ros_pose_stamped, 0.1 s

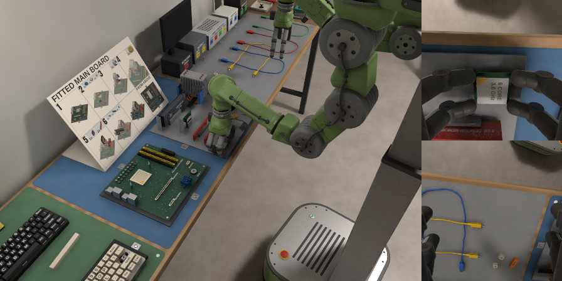R 479 -237 184, 0 0 -100, -34 94 0, 126, tips 18 -74 147, 18 74 147, -18 74 147, -18 -74 147. L 423 216 9, 0 0 -100, -21 98 0, 34, tips 18 26 130, 18 -24 131, -18 -24 131, -18 25 131. Base. Camera -146 958 930, 46 -56 -69, -78 -63 -2
right_pose: {position: {x: 0.4791, y: -0.2367, z: 0.1841}, orientation: {x: 0.175, y: -0.985, z: 0.001, w: 0.001}}
right_gripper: {position: 0.1261}
right_thumb: {thumb_x: 0.0184, thumb_y: -0.0738, thumb_z: 0.1467}
right_index: {index_x: 0.0184, index_y: 0.0736, index_z: 0.1467}
right_middle: {middle_x: -0.0184, middle_y: 0.0736, middle_z: 0.1467}
right_ring: {ring_x: -0.0184, ring_y: -0.0736, ring_z: 0.1467}
left_pose: {position: {x: 0.4235, y: 0.2157, z: 0.0093}, orientation: {x: -0.103, y: 0.995, z: 0.001, w: 0.001}}
left_gripper: {position: 0.0335}
left_thumb: {thumb_x: 0.0184, thumb_y: 0.0256, thumb_z: 0.1304}
left_index: {index_x: 0.0184, index_y: -0.0239, index_z: 0.1305}
left_middle: {middle_x: -0.0184, middle_y: -0.0240, middle_z: 0.1307}
left_ring: {ring_x: -0.0184, ring_y: 0.0248, ring_z: 0.1312}
base: {forward: 0.0000, left: 0.0000, turn_left: 0.000}

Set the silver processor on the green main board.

right_pose: {position: {x: 0.4789, y: -0.2368, z: 0.1841}, orientation: {x: 0.175, y: -0.985, z: 0.001, w: 0.001}}
left_pose: {position: {x: 0.4234, y: 0.2160, z: 0.0223}, orientation: {x: -0.103, y: 0.995, z: 0.000, w: 0.000}}
left_gripper: {position: 0.0187}
left_thumb: {thumb_x: 0.0184, thumb_y: 0.0214, thumb_z: 0.1285}
left_index: {index_x: 0.0184, index_y: -0.0150, index_z: 0.1265}
left_middle: {middle_x: -0.0184, middle_y: -0.0151, middle_z: 0.1266}
left_ring: {ring_x: -0.0184, ring_y: 0.0146, ring_z: 0.1265}
